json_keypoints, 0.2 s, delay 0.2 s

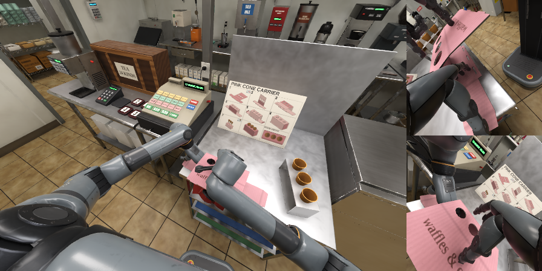R 456 40 1008, 4 -2 -100, 99 14 4, 67, tips 18 -9 122, 29 105 123, 6 44 75, -13 40 66. L 498 177 890, 2 11 -99, 23 97 11, 96, tips 17 37 106, 32 -130 107, 6 -132 107, -20 -131 104. Base. Camera 127 23 1531, 67 20 -72, 28 -96 0
{"right": {"points": [450.9, 41.9, 1127.7, 412.8, 33.8, 1006.1, 499.1, 45.7, 1009.6], "thumb": [17.9, -9.3, 122.2], "index": [29.0, 105.2, 123.4], "middle": [5.6, 43.6, 74.6], "ring": [-13.1, 40.4, 66.3]}, "left": {"points": [494.5, 163.6, 1009.1, 510.6, 232.7, 896.3, 484.5, 120.4, 883.4], "thumb": [16.7, 37.1, 106.0], "index": [31.8, -129.9, 106.6], "middle": [5.6, -131.7, 106.5], "ring": [-20.5, -130.5, 103.8]}, "base": [0.0, 0.0, 0.000]}

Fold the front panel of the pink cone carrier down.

{"right": {"points": [451.1, 41.8, 1127.1, 404.7, 32.5, 1005.0, 508.4, 46.8, 1009.4], "thumb": [16.8, -12.7, 122.1], "index": [29.0, 106.2, 123.4], "middle": [5.6, 80.5, 121.2], "ring": [-14.5, 68.8, 113.7]}, "left": {"points": [493.5, 161.3, 1007.1, 510.8, 233.6, 896.5, 484.2, 121.9, 880.1], "thumb": [16.7, 37.3, 105.6], "index": [31.4, -129.2, 107.1], "middle": [5.6, -120.7, 113.4], "ring": [-20.8, -130.5, 103.7]}}
